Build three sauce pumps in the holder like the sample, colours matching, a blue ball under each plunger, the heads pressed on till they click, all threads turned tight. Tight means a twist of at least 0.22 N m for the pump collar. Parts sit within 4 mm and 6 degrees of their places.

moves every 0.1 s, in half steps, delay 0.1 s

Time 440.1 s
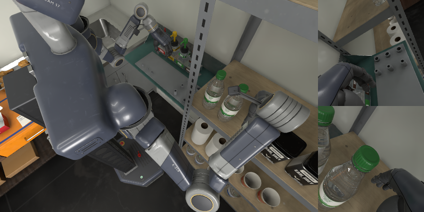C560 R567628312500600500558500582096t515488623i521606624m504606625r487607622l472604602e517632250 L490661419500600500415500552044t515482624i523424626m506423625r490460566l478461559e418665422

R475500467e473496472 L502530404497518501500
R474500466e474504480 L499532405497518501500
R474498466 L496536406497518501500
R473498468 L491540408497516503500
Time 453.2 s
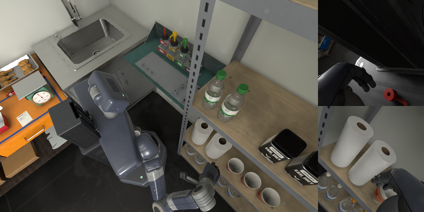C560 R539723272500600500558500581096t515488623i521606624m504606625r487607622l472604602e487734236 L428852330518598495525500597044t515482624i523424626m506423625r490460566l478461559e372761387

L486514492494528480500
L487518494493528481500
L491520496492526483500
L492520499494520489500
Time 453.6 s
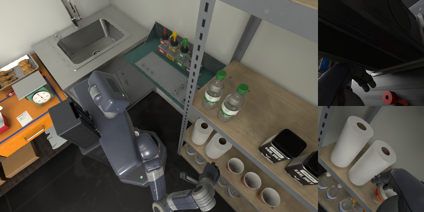C560 R539723272500600500558500581096t515488623i521606624m504606625r487607622l472604602e487734236 L426856328530594485545500589044t515482624i523424626m506423625r490460566l478461559e374761390

L494516499495514491500
hold
hold
L500500500
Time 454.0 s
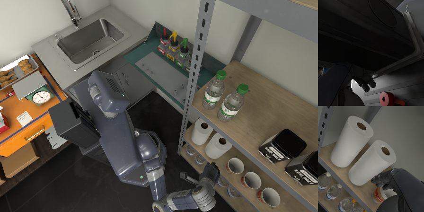C560 R539723272500600500558500581096t515488623i521606624m504606625r487607622l472604602e487734236 L426858328533593481550500587044t515482624i523424626m506423625r490460566l478461559e375762391

hold
L500502500
L497510501
L497518501
L498524499500502500500
L498526499
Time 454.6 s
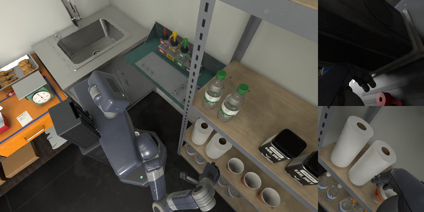C560 R539723272500600500558500581096t515488623i521606624m504606625r487607622l472604602e487734236 L425861328532593481551500586044t515482624i523424626m506423625r490460566l478461559e377763390

L498526499
L498522499
L500512500
hold
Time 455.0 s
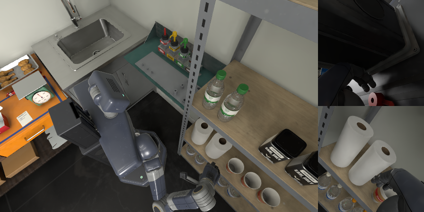C560 R539723272500600500558500581096t515488623i521606624m504606625r487607622l472604602e487734236 L425866328532593481551500586044t515482624i523424626m506423625r490460566l478461559e380765390

hold
Lt500495500i500505500m500504500
Lt500494500i500506500m500505500
Lt500494500i500506500m500505500
Lt500495500i500506500m500505500
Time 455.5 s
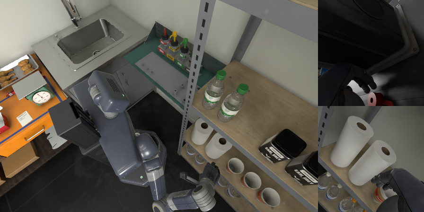C560 R539723272500600500558500581096t515488623i521606624m504606625r487607622l472604602e487734236 L425866328532593481551500586034t515477624i523429626m506428625r490460566l478461559e380765390

Lt500496500i500506500m501505500
Lt500496500i500506500m501505500
Lt500496500i500506500m500505500
Lt500495500i500506500m500505500
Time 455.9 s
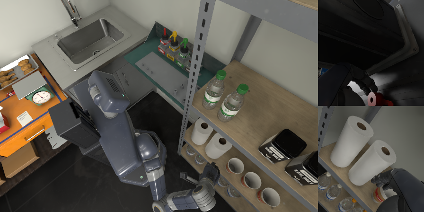C560 R539723272500600500558500581096t515488623i521606624m504606625r487607622l472604602e487734236 L425866328532593481551500586024t515473625i524435626m507433626r490460566l478461559e380765390

Lt500500499i500501500m500506500
Lt500495499i500504499m500502499
Lt501488497i499506498m500504498r500500498l501500498
Lt501482495i499508497m499505497r500500497
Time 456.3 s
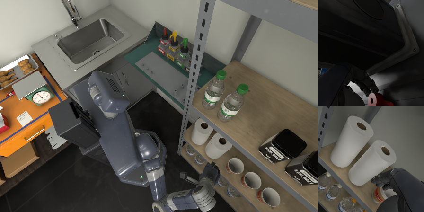C560 R539723272500600500558500581096t515488623i521606624m504606625r487607622l472604602e487734236 L425866328532593481551500586022t515473625i524437626m507435626r490460566l478461559e380765390

Lt501486497i499506498m499505498l501500497
Lt502486497i499507498m500506498r500500497
Lt502487497i499508498r500500497l501500498
Ll500500498
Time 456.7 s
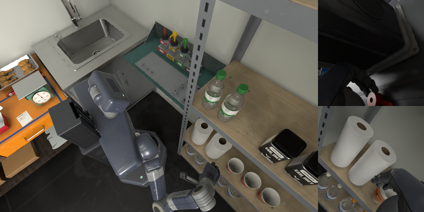C560 R539723272500600500558500581096t515488623i521606624m504606625r487607622l472604602e487734236 L425866328532593481551500586021t515472625i524438626m507435626r491460562l479461556e380765390

Lr500500497l500500498
hold
L499486502502498501500r499500497l500499498
L501470503
L507454508503492503500
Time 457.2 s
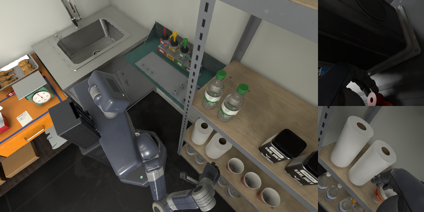C560 R539723272500600500558500581096t515488623i521606624m504606625r487607622l472604602e487734236 L425863328532593482550500587021t515472625i525438626m507435626r490460558l479460553e378764390

L514446513504486506500t503487497r500499498l500499498
L517456516505480509500
L518470519505474513500t503485496i498509497m499507497
L520476520506472516500t502484495r500498499l500499499
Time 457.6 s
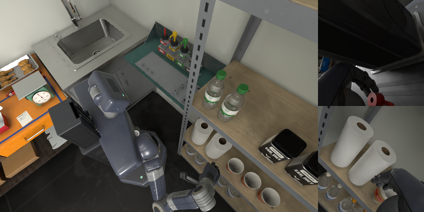C560 R539723272500600500558500581096t515488623i521606624m504606625r487607622l472604602e487734236 L428853332527596490537500593021t516472625i525438626m507436625r490459557l478459551e372761390

L521478521506472516500
L521478521504472515500
L520478518504474515500
L520478518503474517500
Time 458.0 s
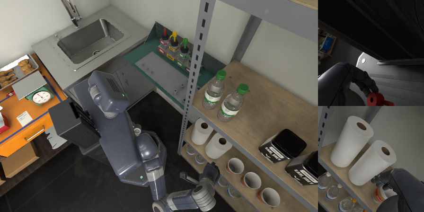C560 R539723272500600500558500581096t515488623i521606624m504606625r487607622l472604602e487734236 L433848336517599498517499599020t516472624i524438626m506436625r490458556l478458551e371760387

L522480519501474518500
L524482520502474516500
L520486518502476516500
L516490514499482513500
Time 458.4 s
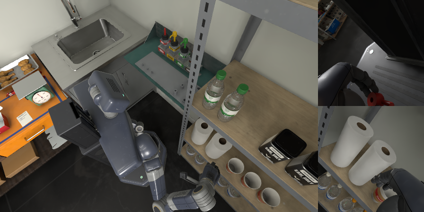C560 R539723272500600500558500581096t515488623i521606624m504606625r487607622l472604602e487734236 L437845340504600501497499600020t516472624i524438626m506436625r490458556l478458551e372761384

L511494509499488508500
hold
L501500503
hold
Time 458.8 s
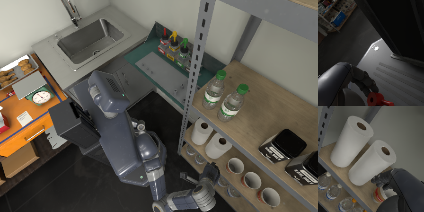C560 R539723272500600500558500581096t515488623i521606624m504606625r487607622l472604602e487734236 L439844342500600501492499600020t516472624i524438626m506436625r490458556l478458551e373761383

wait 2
R497494501 L498496499
R497488501e500490500 L498490499e499490493
R499482502e499484502 L500482500e501480494
R499476502e499478502 L500476500e501474498
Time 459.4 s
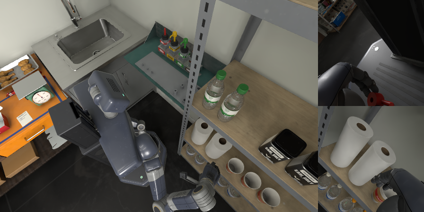C560 R539721272500600500558500581096t515488623i521606624m504606625r487607622l472604602e487732236 L439842342500600501492499600020t516472624i524438626m506436625r490458556l478458551e372759382

R499470502e500472500 L499472502e500470500
R497464501e500464500 L499466502t501484496m500506498e500464500
R497458501e500460500 L500458500e500460500
R497452501e503454499 L498452499e498458499
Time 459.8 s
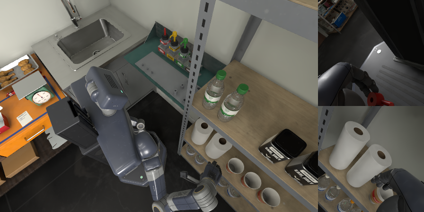C560 R539714272500600500558500582096t515488623i521606624m504606625r487607622l472604602e487724236 L439835342500600501492499600020t515472624i524438626m506436625r490458556l478458551e372751382

R499446502e506450496 L497448501e496456500
R499450502e503452497 L499452502e497458501
R497458501e500458500 L500458500t501487496i498508497m500505498e502460501
R497460501e497462501 L500462500e503460499
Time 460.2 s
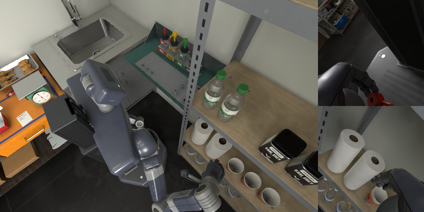C560 R540704272500600500558500581096t515488623i521606624m504606625r487607622l472604602e488714236 L439824342500600501492499600020t515472624i524438626m506436625r490458556l478458551e372742382

R497456501e500458500 L500458500e500460500
R497460501e500460500 L500460500t502486497i499508498e500460500
R499460502e500460500 L499460502e500460500
R499460502e499462502 L499462502e502460501
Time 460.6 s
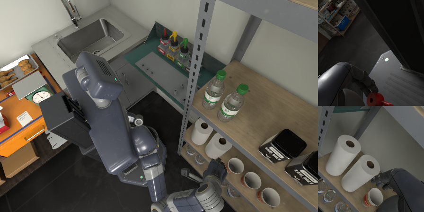C560 R539695272500600500558500581096t515488623i521606624m504606625r487607622l472604602e487705236 L439816342500600501492499600021t514472624i524438626m506436625r490458556l478458551e372733382

R497458501e500460500 L499460502e500458500
R497460501e500460500 L500460500e500460500
R497460501e500462500 L498460499e500460500
R499458502e500460500 L497458501e500460500
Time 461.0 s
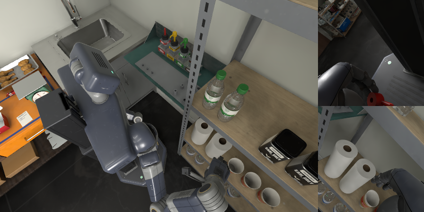C560 R539686272500600500558500581096t515488623i521606624m504606625r487607622l472604602e487696236 L439807342500600501492499600020t514472625i524438626m506436625r490458556l478458551e372724382

R498458504e500458500 L499458502e500460500
R497458503e500460500 L499462502e502460501
R497456501e500458500 L500458500e500460500
R497458501e500458500 L500458500e500460500
